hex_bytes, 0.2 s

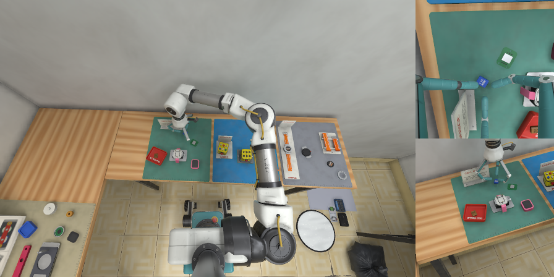R -140 908 426, 0 100 0, -55 0 -83, 30, tips 0 -21 168, 19 11 167, -19 11 168. Camera 915, 0 92 40, 100 0 0

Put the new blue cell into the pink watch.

8057EC836800800800D3D800800800800800800800800800
